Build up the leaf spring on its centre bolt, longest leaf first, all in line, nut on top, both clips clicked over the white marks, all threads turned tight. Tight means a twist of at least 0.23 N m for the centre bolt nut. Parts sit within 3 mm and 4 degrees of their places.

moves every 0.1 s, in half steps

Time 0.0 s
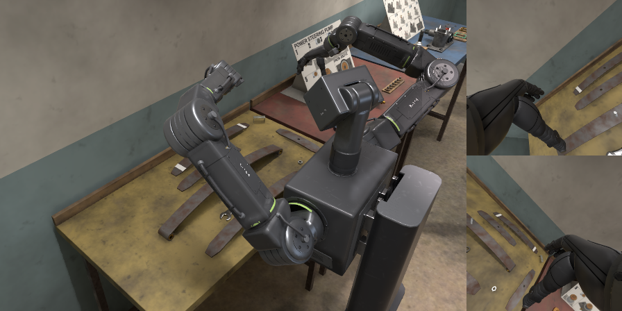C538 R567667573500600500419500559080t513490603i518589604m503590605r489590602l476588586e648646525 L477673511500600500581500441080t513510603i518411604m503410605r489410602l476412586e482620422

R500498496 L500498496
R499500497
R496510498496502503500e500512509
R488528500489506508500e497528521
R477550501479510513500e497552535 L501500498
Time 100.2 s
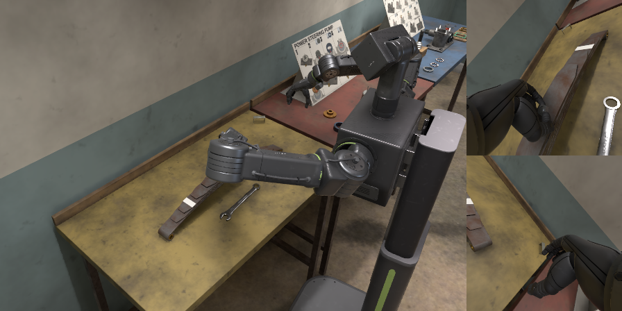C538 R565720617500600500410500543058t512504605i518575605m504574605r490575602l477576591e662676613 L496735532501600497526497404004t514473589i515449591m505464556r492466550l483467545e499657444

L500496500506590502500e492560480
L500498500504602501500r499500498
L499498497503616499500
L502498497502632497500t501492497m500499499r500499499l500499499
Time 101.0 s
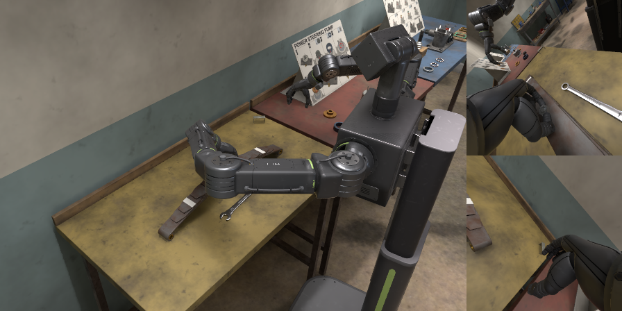C538 R565720617500600500410500543058t512504605i518575605m504574605r490575602l477576591e662676613 L496735533500600500417500444006t515474590i515448592m505463553r492465548l482466543e495676452

L501500496499426502500t500502500i500499500e504478450
L499500494499384502500t500503500i500498500
L499498494502370501500t499504500i499496500
L499496497504372501500e514424461
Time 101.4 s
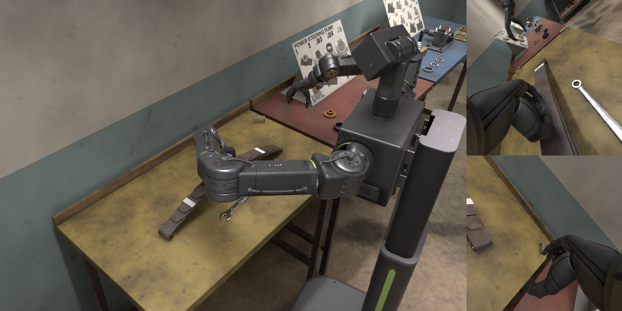C538 R566720616500600500410500543058t512504605i518575605m504574605r490575602l477576591e662676613 L496735532499600498456497410010t515478590i515445592m505464554r492466549l482467544e496671443

L501496498504384501500t499501500i499497500e513424484
L504496498506394499500
L506498499504392498500t500499500
L503496499504380501500
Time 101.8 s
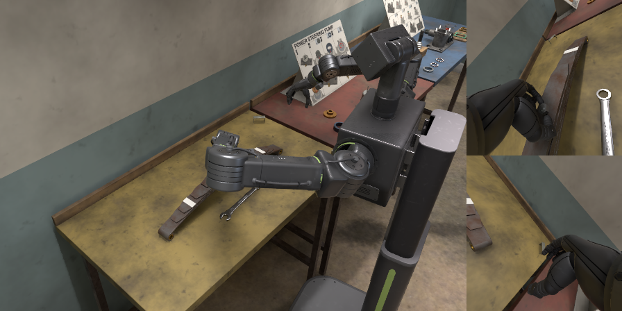C538 R565720617500600500410500543058t512504605i518575605m504574605r490575602l477576591e662676613 L496735532501600498521498402013t514479590i514443591m505464554r492466549l482467544e498661441

L500496500503364502500m500500502r500500501l500500501
L497496501504354505500e488518576
L497496501504370505500t500496500i500504500m500500508r500500507l500501506e493498591
L500494500501412506500r500500506e498484575
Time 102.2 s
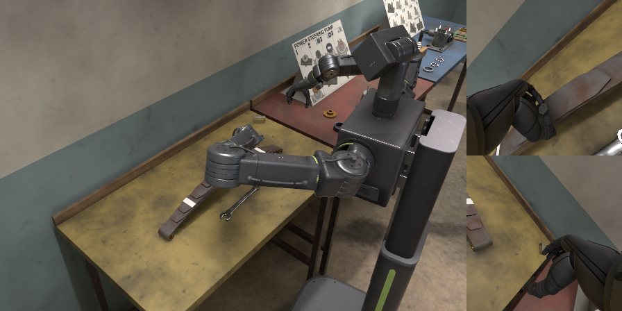C538 R565720616500600500410500543058t512504605i518575605m504574605r490575602l477576591e662676613 L496735532502600500585498447011t514478590i514443591m505464557r492466551l482467546e496664450

L501496498499454504500t500496500i500505500m500499505
Lt500502500i500505500
Li500505500
L499498497500498500500t500501500i500501500
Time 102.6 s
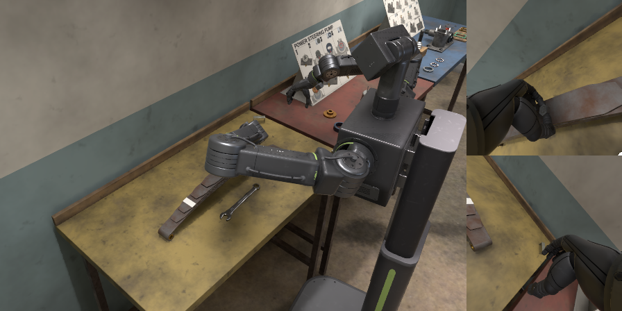C538 R565720617500600500410500543058t512504605i518575605m504574605r490575602l477576591e662676613 L496735532500600500594500465008t514477590i515448592m505463562r492466555l482468550e496663456

Lt501496499i501503498m500500499r500500499l501499499
Lt501492497i501506496m500500497r500500497l501500498
L502498497500506500500t501491496i502508495l501500498
L501500498500544500500i502509496m500500497l501500498e502490468
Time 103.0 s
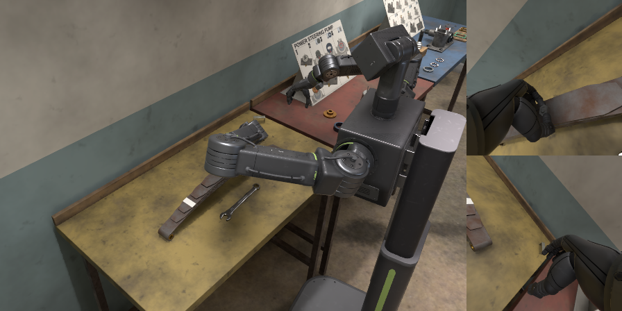C538 R565720617500600500410500543058t512504605i518575605m504574605r490575602l477576591e662676613 L496735532500600500593500464005t514475590i515449591m505463560r492466553l482467548e496663456

L501500498500592500500t501492497m500500497r500500498l501500498
L501500498500628500500r500500498e508486422
L504498498500642500500m500500497r500500498l500500498
L504498498503630499500r500500498l500500498
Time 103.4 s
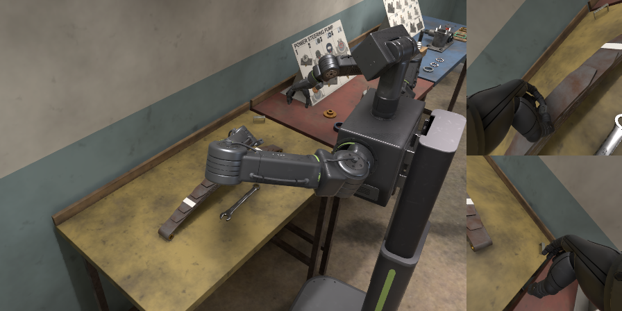C538 R565720616500600500410500543058t512504605i518575605m504574605r490575602l477576591e662676613 L496735532501600498555498416004t514474589i516449591m505463556r492466551l483467546e498660445

L501498498504610501500e509472487
L500496500504594501500t502493498m500500498r500500498l500499498e499516487
L500498500504592501500e489572483
L501498498503606499500
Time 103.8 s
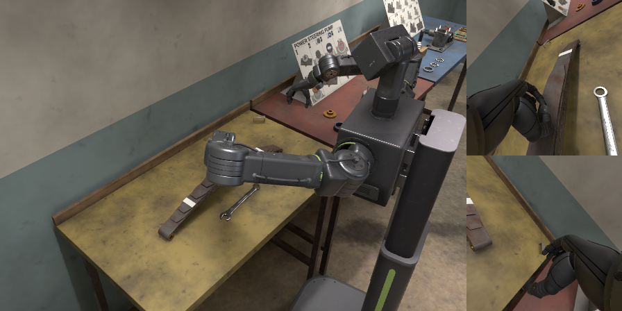C538 R566720617500600500410500543058t512504605i518575605m504574605r490575602l477576591e662676613 L496735532499600498497498400005t514474590i516450591m505463554r492466549l482467544e498661442

L502500497502622497500m500499499r500499499l500499499
L505500496502636497500
L507498497503636495500t500495498i500507497e489554582
L505498496505602496500t500499499i500502499m500501500r500501500
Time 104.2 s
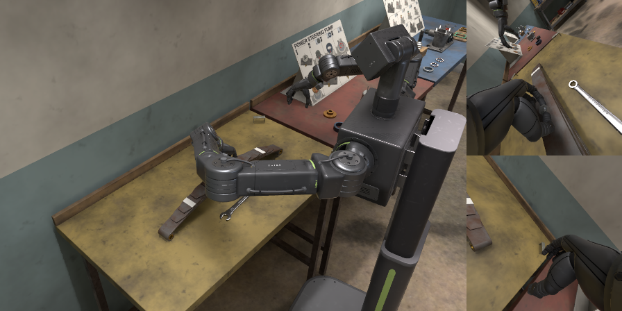C538 R565720617500600500410500543058t512504605i518575605m504574605r490575602l477576591e662676613 L496735533499600498438498422005t515473590i516449592m505462553r492466548l482466543e496675448

L504498498504548498500t500501500i501500500r500501501l500501501
L502498497500472500500t500501500i500499500
L501500496499410502500t500502500i500498500e505474441
L499500494499378502500t500503501i500497500
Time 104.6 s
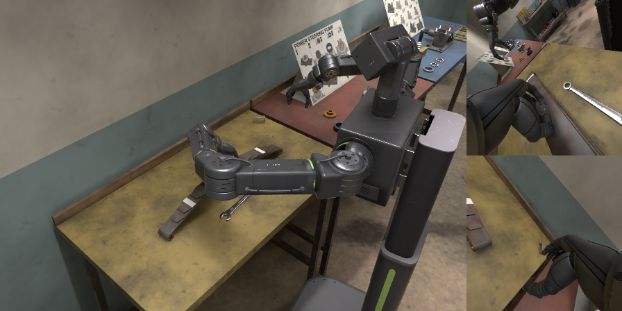C538 R565720617500600500410500543058t512504605i518575605m504574605r490575602l477576591e662676613 L496735533500600500424500435007t514475590i516448592m505463553r492467549l482467544e496675448

L499498497502368501500t500505500i500495499m500500502r500500501l500500501
L501496498503376499500t500503500i499495500m500500505r500500502l500500503
L503496499506388499500i499495500m500500505r500499504l501501503
L504496498504396498500i499497500m500500505r500500504
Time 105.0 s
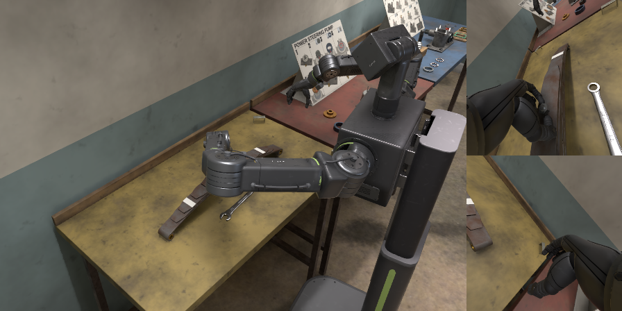C538 R565720616500600500410500543058t512504605i518575605m504574605r490575602l477576591e662676613 L495736532499600498496498400014t514479590i515442591m505464557r492466551l482467546e498664441

L505498496503390499500i498498500m500500505l501501502
L503496499503374502500i498500500
L500496500504360505500i499501501r499500502
L497496501504354505500t500499500i500500501l500499502e488518583
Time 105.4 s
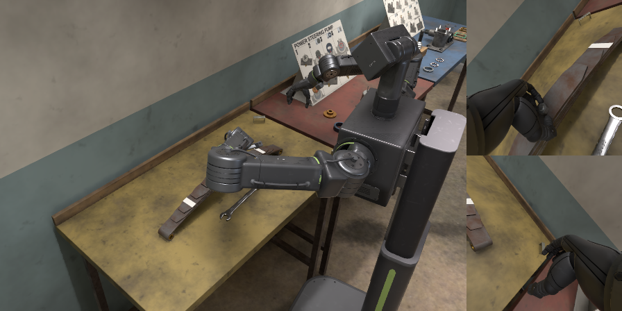C538 R566720616500600500410500543058t512504605i518575605m504574605r490575602l477576591e662676613 L496736531501600498552497415014t514479590i514441591m505464562r492467554l483468548e497664444

L497496501504382505500t500495500i500504500e495494588
L500496500502424504500i500505500
Le502482540
L502498494499486502500t500503500i501505500
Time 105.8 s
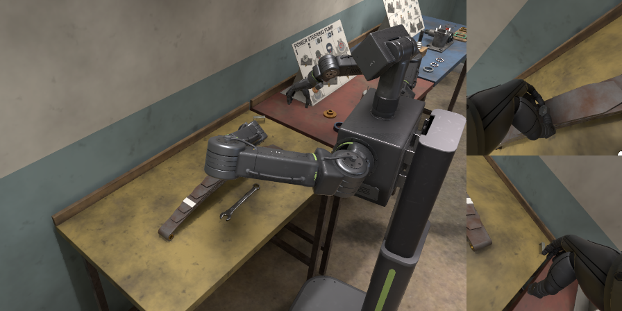C538 R565721617500600500410500543058t512504605i518575605m504574605r490575602l477576591e662676613 L496735532500600501592500462009t514476591i514445592m505464562r491466555l482467550e496663455

Li501505500
Li501505500
L501500498t500499500i500501500
Lt500496499i500503498m500500499r500500499l500500499
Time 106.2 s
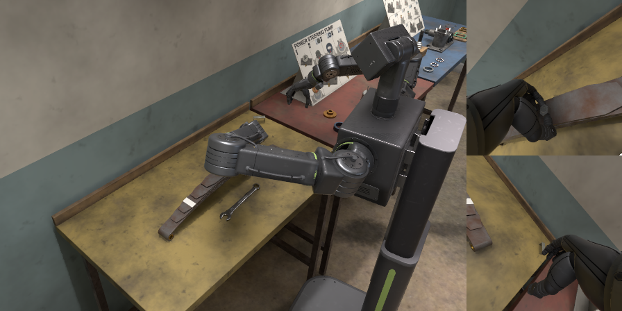C538 R565720617500600500410500543058t512504605i518575605m504574605r490575602l477576591e662676613 L495735532500600500594500465009t514478590i515449592m505464562r491466555l482467550e497662456

L504500498500508500500t501493497i501506496m500500497r500500497l500500498
L501500498500548500500t501492497i502508496
L501500498498596499500m500500497l501500498e504494428
L502498497500630500500t501492498i501509496m500500497r500500498l501500498
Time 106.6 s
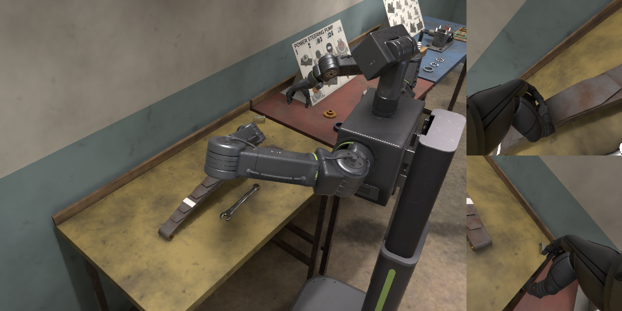C538 R565720617500600500410500543058t512504605i518575605m504574605r490575602l477576591e662676613 L496735532501600499583499444005t514475589i516450591m505464559r491466553l482467548e497662451

L504498498501642498500r500500498e513470437
L504498498503628499500m500500497r500500498l500500498
L501496498504608501500r500500498l500500498e508474488
L500496500506592502500e497524486
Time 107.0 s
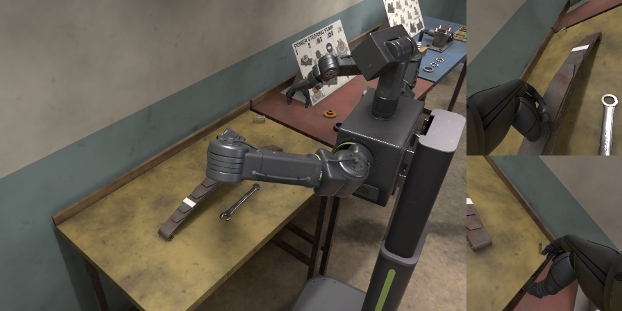C538 R565720617500600500410500543058t512504605i518575605m504574605r490575602l477576591e662676613 L496736532501600497528497404004t514473589i515449591m505463556r492467551l482467546e499657443

L500498500504594501500m500500498r500499498l500499498e489576481
L501498498503608499500
L502498497502624497500
L504498498502638497500m500499499r500499499l500499499
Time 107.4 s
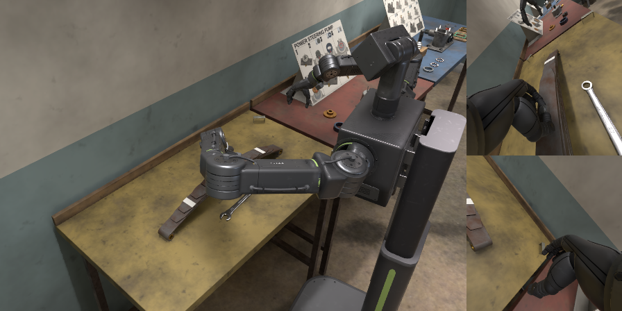C538 R566720616500600500410500543058t512504605i518575605m504574605r490575602l477576591e662676613 L496735532499600498462497407005t515474590i515449591m505463554r492466549l482466544e497670443

L505498496503634495500t500495498i501506497e490552580
L505498496505598496500t500499499i500502499m500500501r500501500l500501500
L502498497504540498500t500501500i500499500m500501501r500501501l500501501
L501500496500464500500t500501500i500499500
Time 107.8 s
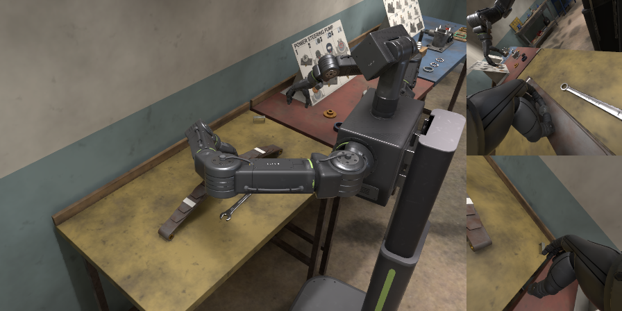C538 R565720617500600500410500543058t512504605i518575605m504574605r490575602l477576591e662676613 L496735533500600500417500445006t515475590i515448592m505463554r492466548l482466544e495676452

L501500496499406502500t500502500i500498500e506472437
L501498496499376502500t500503500i500498500
L499498497502368501500t499505501i499495500m500500502r500500501l501500501
L499498497504376501500t499503500i499495500m500500505r500500502l500500502
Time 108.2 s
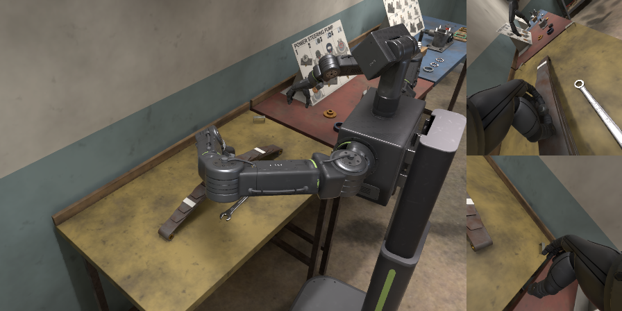C538 R566720616500600500410500543058t512504605i518575605m504574605r490575602l477576591e662676613 L496736532499600497464497407011t515478590i515445591m505464555r492466549l482466544e496670442

L501498498506388499500i499495500m500500505r500499504l500501502
L504498498506396499500m500500505r500500503l500500502
L506498499503388499500i499497501r500500503
L503496499503374502500m500500503r500501502l501500501e494514527
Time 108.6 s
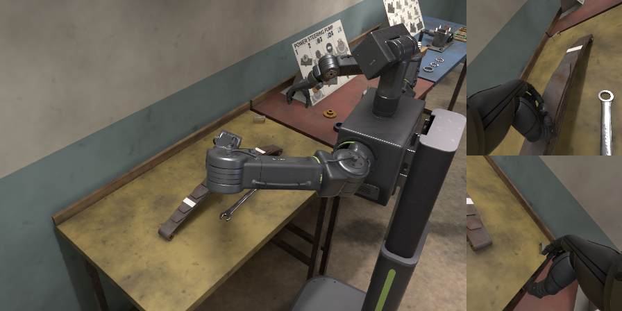C538 R565720617500600500410500543058t512504605i518575605m504574605r490575602l477576591e662675613 L496736532500600498520498402014t514479590i514441591m505464560r492466553l482467547e498663441

L499496502503360502500r500500502l500500501
L497496501505356503500t501499500r500500502l500501503e490512587
L498496499502386504500t501495501i501504501e495494588
L501498498502428504500e501480568
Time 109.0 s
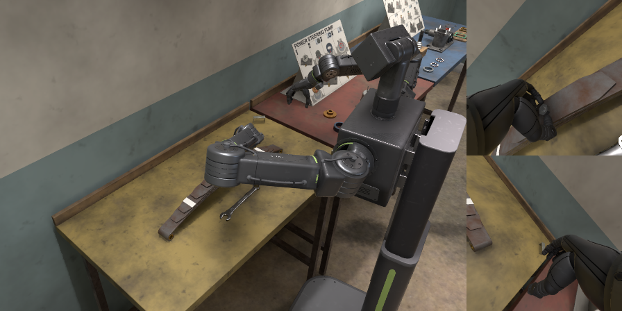C538 R565720617500600500410500543058t512504605i518575605m504574605r490575602l477576591e662676613 L496735532501600500587499451013t514478590i514441592m505464562r492466555l482468549e496665451

L502498497501466503500t500497500i501505500
L502498497499486502500t499502500i500505500
Lt499504500i500505500
Lt500503500i501505500
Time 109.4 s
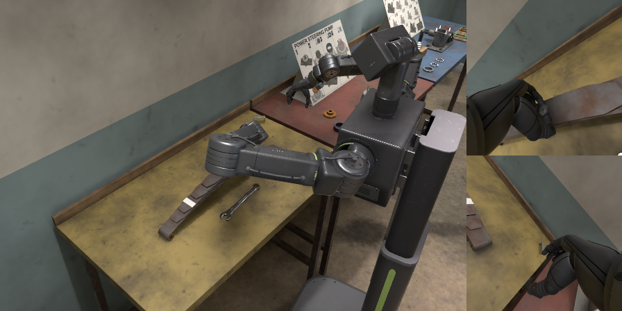C538 R565720616500600500410500543058t512504605i518575605m504574605r490575602l477576591e662676613 L496735532500600500594500465009t514477591i515447592m505464562r492466556l482468550e497662456

Li500503500
Lt500497499i500502499m500500499r500500499
L502500497500508500500t501493498i501505497m500500498r500500498l501499498
L502500497500550500500t501490496i502508495m500500497r500500497
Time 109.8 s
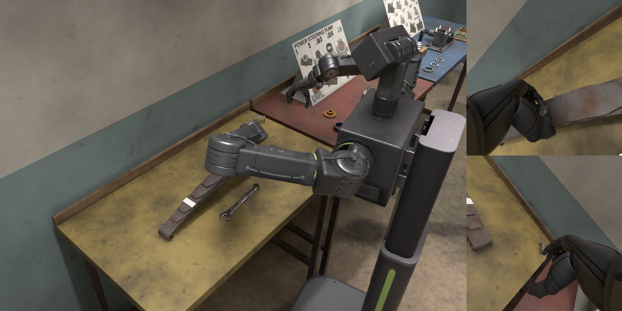C538 R565720617500600500410500543058t512504605i518575605m504574605r490575602l477576591e662676613 L496735532500600500594500465008t514477590i515449592m505464562r492466555l482468550e497662456

L501500498500596500500m500500497e504494428
L502500497500630500500t501492497i502509496m500500497r500500498l500500498
L504498498501642498500i501509496m500500497r500500498
L504498498503630499500r500500498l500500498e513460470
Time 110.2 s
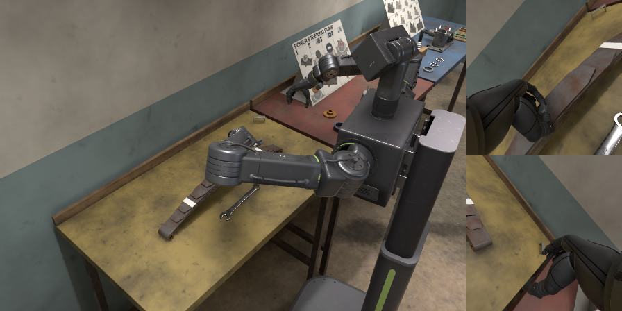C538 R565720616500600500410500543058t512504605i518575605m504574605r490575602l477576591e662677613 L496736532501600498562498422004t514474589i516449591m505464558r492466552l482467547e498660445

L501498498504610501500m500500497r500500498l501499498e507476490
L500496500506596502500e497526483
L498498499504596501500m500500498r500500498l500500498e489578481
L501498498503608499500
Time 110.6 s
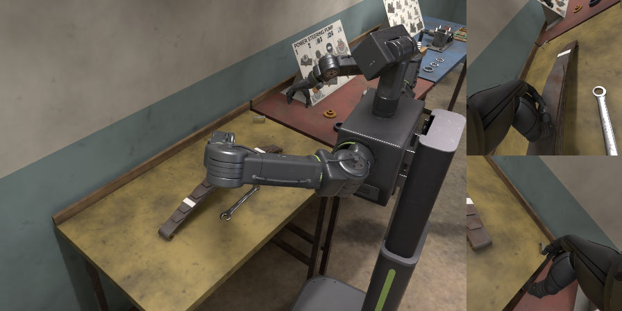C538 R566720617500600500410500543058t512504605i518575605m504574605r490575602l477576591e662676613 L496735532499600498501498400004t514474590i515450591m505464555r492466550l483466545e498662442

L502498497502622497500m500499498r500499498l500500498
L502498497502634497500
L505498496503630495500t500495498i501506497m500500499e490552580
L505498496505596496500t500499500i500502500m500501501r500501501l500500501
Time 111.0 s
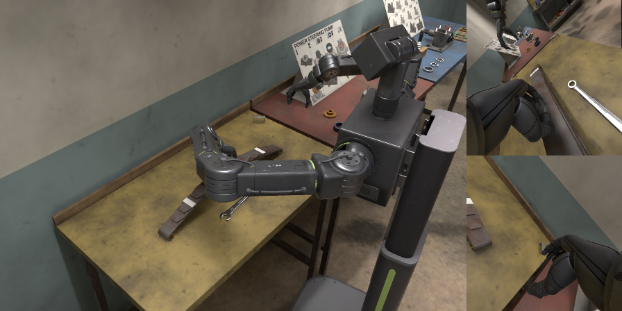C538 R565720617500600500410500543058t512504605i518575605m504574605r490575602l477576591e662676613 L496735533499600499429499430005t515474590i515449591m505463553r492466548l482466543e496675449

L502498497504542498500t500501500i500499500
L501498496500466500500t500502500i500499500
Re496498502 L501500496499406502500t500502500i500498499e505472438
L501498496499376502500t500503500i500498500
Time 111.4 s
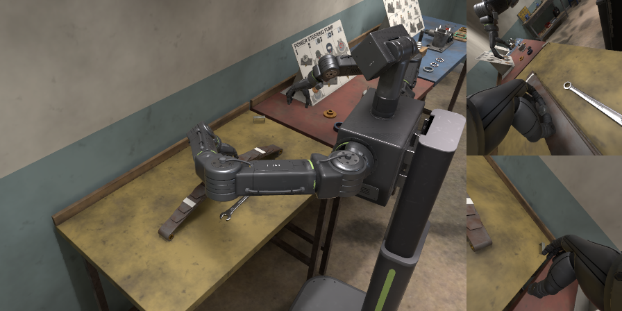C538 R565720617500600500410500543058t512504605i518575605m504574605r490575602l477576591e662676613 L496736532500600499431499428008t515476590i515447591m505464554r492467549l482466544e496675448

L499498497502372501500t499504500i499496500e512424448
L499498497503380499500t500502500i499496500
L501498498506392499500e512426489
L504498498504400498500
